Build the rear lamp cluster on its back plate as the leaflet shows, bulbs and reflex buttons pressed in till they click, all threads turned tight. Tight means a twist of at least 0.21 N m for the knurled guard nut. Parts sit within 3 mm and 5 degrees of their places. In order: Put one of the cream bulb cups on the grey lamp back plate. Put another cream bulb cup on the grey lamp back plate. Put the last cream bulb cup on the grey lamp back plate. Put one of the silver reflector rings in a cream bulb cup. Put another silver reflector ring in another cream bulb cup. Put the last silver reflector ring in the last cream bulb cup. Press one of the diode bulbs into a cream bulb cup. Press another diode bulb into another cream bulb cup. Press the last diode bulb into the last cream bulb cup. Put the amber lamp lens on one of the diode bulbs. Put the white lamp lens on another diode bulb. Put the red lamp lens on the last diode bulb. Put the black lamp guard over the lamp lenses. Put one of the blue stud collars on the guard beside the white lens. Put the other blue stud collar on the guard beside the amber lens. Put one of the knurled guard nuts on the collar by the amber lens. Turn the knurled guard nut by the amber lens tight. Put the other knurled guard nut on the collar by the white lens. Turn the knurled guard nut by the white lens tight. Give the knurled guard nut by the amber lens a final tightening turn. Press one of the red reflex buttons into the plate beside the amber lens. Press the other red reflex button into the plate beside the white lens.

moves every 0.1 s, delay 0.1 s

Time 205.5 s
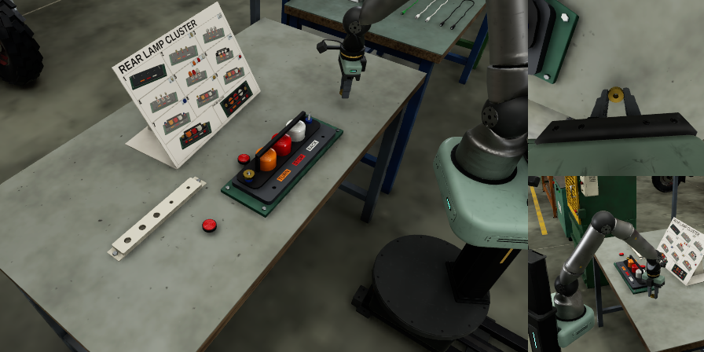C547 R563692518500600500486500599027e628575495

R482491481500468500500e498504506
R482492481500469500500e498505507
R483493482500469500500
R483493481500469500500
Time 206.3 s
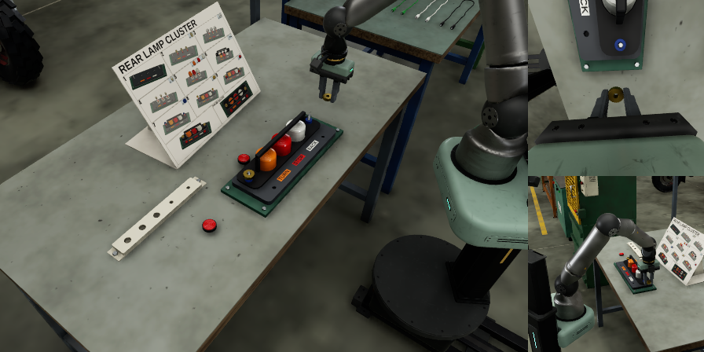C547 R547685502500600500410500544027e623579500

R483494481500469500500e491511511
R482495481499469500500
R483499483499470500500
R485502483500473500500
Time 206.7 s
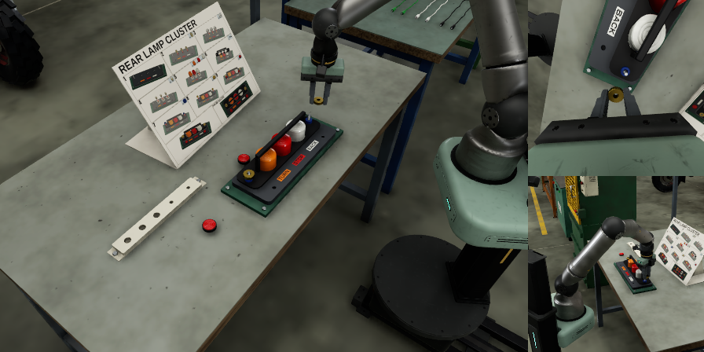C547 R539683494500600500400500497027e619584505

R489506488500480500500
R493508493500488501500
R497508497500495501500
R500506499
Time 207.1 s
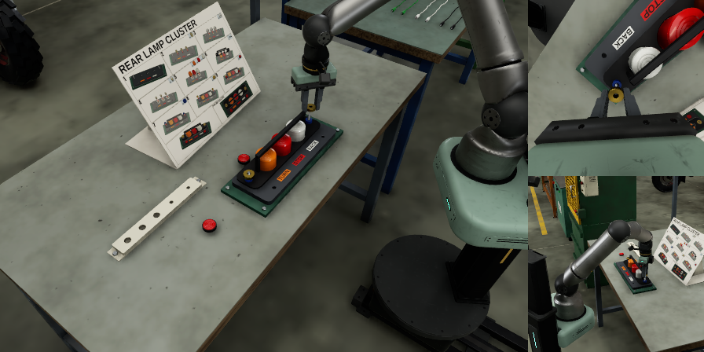C547 R535685489500600500404500471027e615587507

R500503500
hold
R500500500
hold
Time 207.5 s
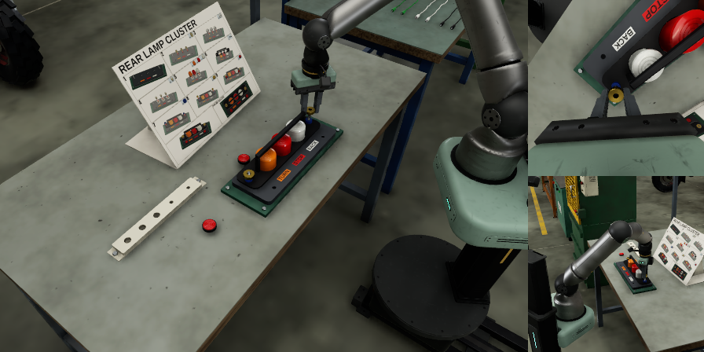C547 R535687489500600500404500471027e614588507

hold
R500501500
R500503500
R500504500
R500504500
R500505500
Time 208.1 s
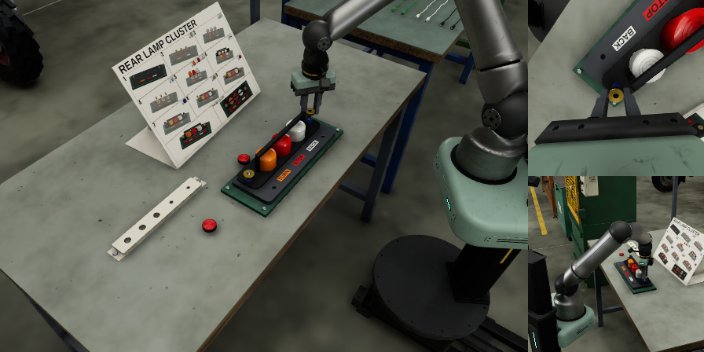C547 R535688489500600500404500471027e614588507

R500505500
R500505500
R500505500
R500504500
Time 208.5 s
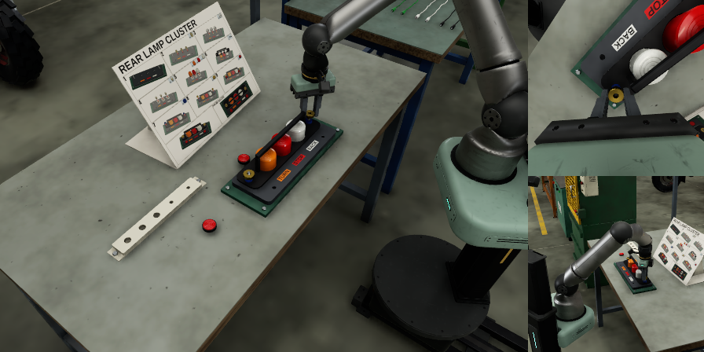C547 R535691489500600500404500471027e613589507

R500503500
R500502500
hold
hold
R500501500500514500500
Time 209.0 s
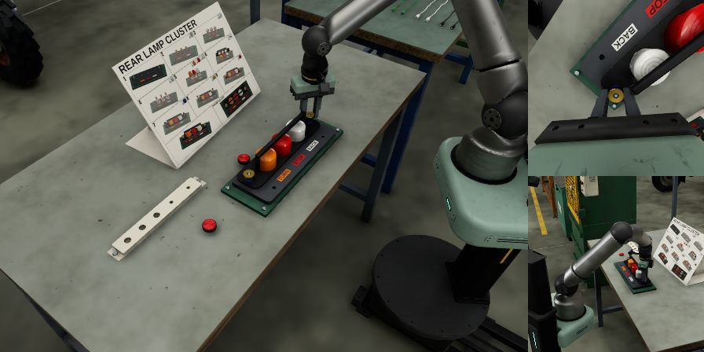C547 R535691489500600500404500471027e613589508

R500501500500530500500
R500501500500542500500e496491486
R500501500500550500500
R500501500500553500500
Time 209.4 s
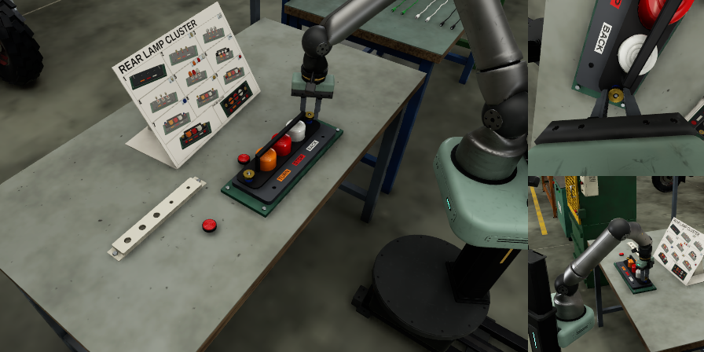C547 R535691489500600500405500530027e611585501

R500501500500553500500
R500501500500552500500e495491482
R500501500500553499500
R500501500500553500500
